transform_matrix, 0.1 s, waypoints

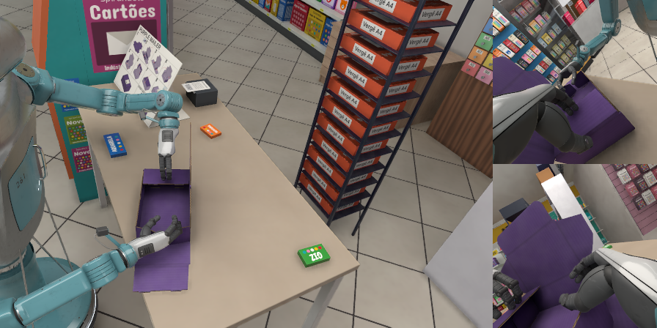R 531 -92 77, 29 94 -18, 95 -26 20, 35, tips 17 21 124, 21 71 125, 4 72 126. L 524 101 97, 0 -11 -99, -4 99 -11, 56, tips 15 -11 124, 21 -82 125, 4 -82 125. Base. Camera 567 -792 897, 19 74 -64, 98 -13 13
right matrix: -0.142 0.946 0.292 0.531 0.224 -0.257 0.940 -0.092 0.964 0.199 -0.176 0.077; gripper: 0.035; thumb: 0.017 0.021 0.124; index: 0.021 0.071 0.125; middle: 0.004 0.072 0.126
left matrix: -0.999 -0.044 0.003 0.524 -0.044 0.993 -0.114 0.101 0.002 -0.114 -0.994 0.097; gripper: 0.056; thumb: 0.015 -0.011 0.124; index: 0.021 -0.082 0.125; middle: 0.004 -0.082 0.125
base: 0.000 0.000 0.000

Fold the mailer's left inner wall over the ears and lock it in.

right matrix: -0.139 0.947 0.291 0.529 0.215 -0.258 0.942 -0.089 0.967 0.194 -0.168 0.066; gripper: 0.039; thumb: 0.011 0.016 0.124; middle: 0.003 0.071 0.126
left matrix: -0.999 -0.044 -0.008 0.525 -0.044 0.987 0.155 0.097 0.001 0.155 -0.988 0.062; thumb: 0.016 -0.011 0.125; index: 0.021 -0.082 0.126; middle: 0.004 -0.082 0.124
base: 0.000 0.001 0.000
